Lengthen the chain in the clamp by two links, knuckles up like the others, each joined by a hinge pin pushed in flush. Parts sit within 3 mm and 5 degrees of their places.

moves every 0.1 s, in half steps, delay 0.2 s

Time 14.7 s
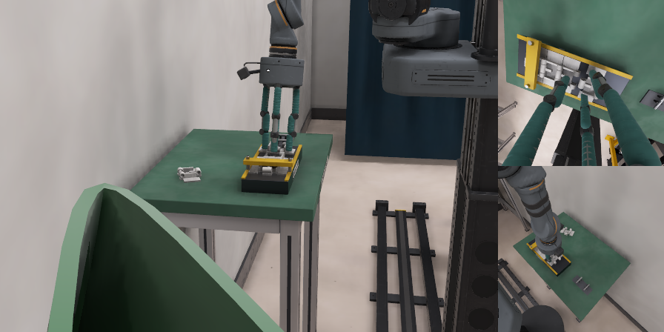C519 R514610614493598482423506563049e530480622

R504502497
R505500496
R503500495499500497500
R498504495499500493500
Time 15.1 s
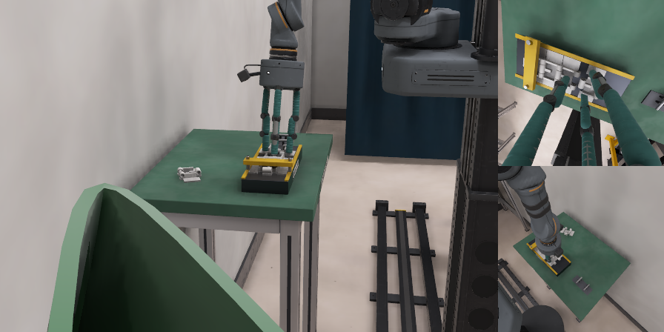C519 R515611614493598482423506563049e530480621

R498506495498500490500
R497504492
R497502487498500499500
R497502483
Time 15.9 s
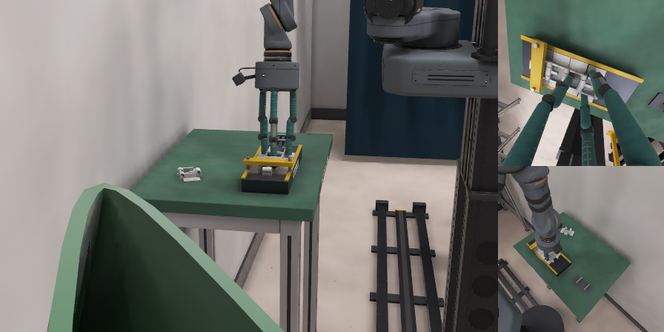C519 R514611610498598481423511563049e525480619

hold
hold
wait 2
R498504499500500500514
R498504499500500500509
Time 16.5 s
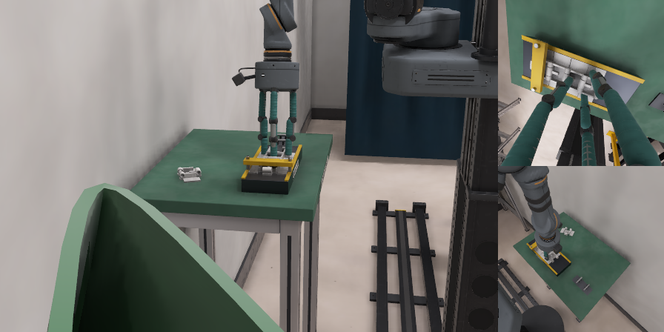C519 R514611610498598481423511563049e525481619

hold
hold
R500500500
R499494502
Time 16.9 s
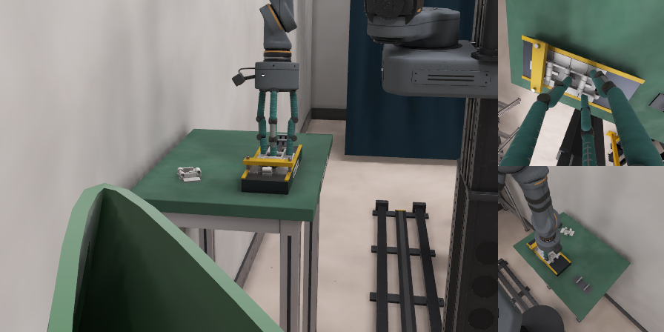C519 R514611609497598480423511563057e525481619

R501484512503504499500
R505472530504508497500
R512470556505516496500
R517478585507526495500
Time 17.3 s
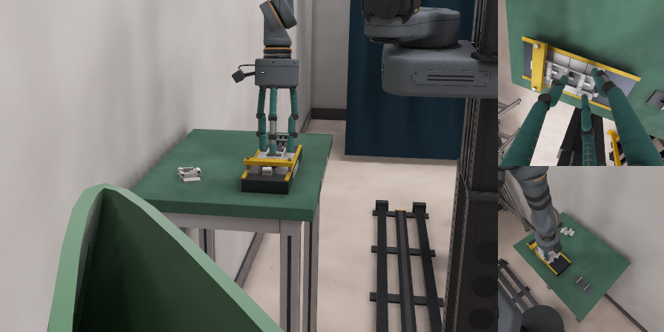C519 R514608612498598482425510566060e525477621

R522486603512532495500
R525494609513536493500
R525500605513536493500
R523506604513536496500
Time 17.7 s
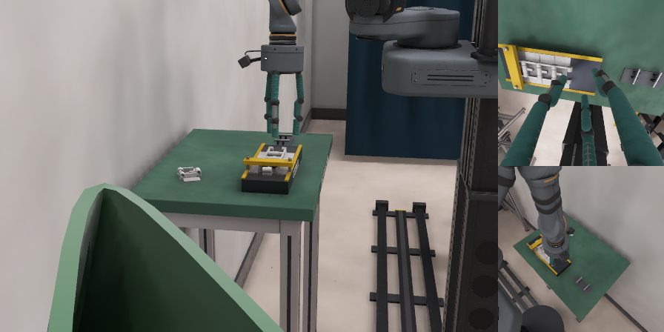C519 R519604633498599490443507582060e528472635

R520512593513530497500
R518518574510522498500
R511520553508516497500
R506518528
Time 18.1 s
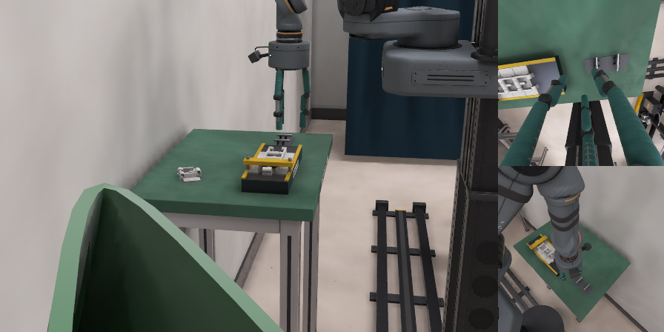C519 R523606652499600497461502592060e530473645

R503512513503502499500
R500506504
hold
hold
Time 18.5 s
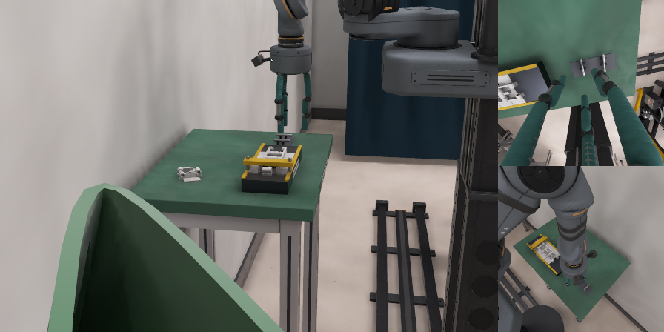C519 R525609657500600500466500594060e530476651

hold
hold
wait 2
R501510503500500500464
R502522505
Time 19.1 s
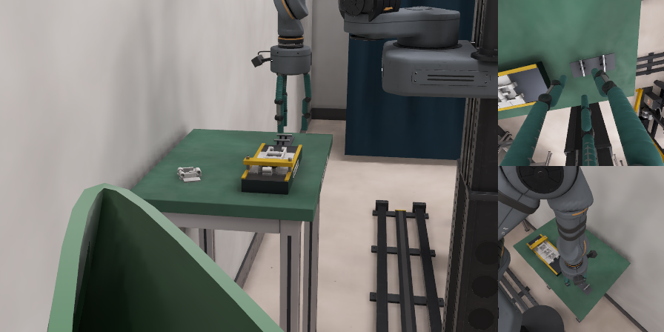C519 R524609657500600500466500594060e530477650

R501526507
R501524507
R501522507
R502520505
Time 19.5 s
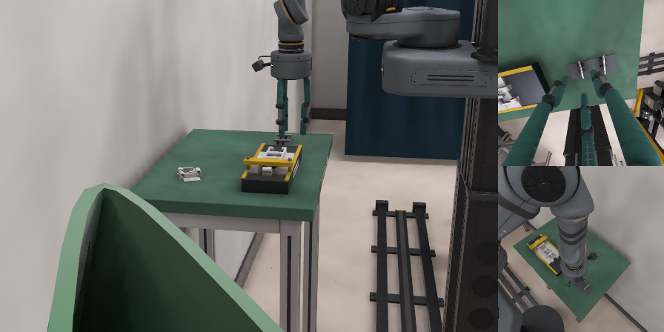C519 R525613658500600500466500594048e530481651

R501516503
R500512500
R500508500
hold
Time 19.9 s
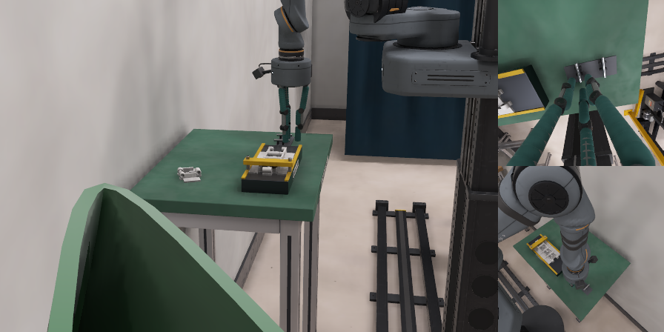C519 R525618659500600500466500594024e530486652

hold
hold
R500500500500500500484
hold
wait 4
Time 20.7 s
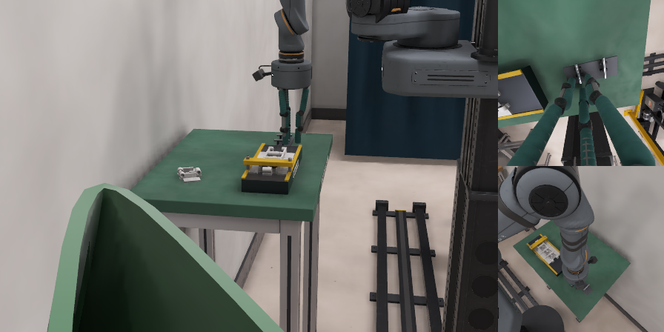C519 R525619659500600500466500594024e530486652

hold
hold
hold
hold
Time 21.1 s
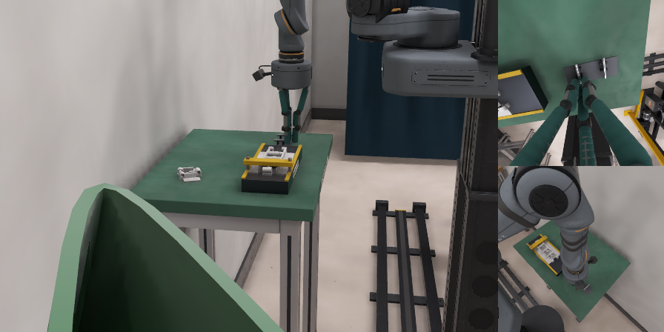C519 R525619659500600500466500594009e530486652

R500496500
R500494500
R500490500
R499484497
R502472487
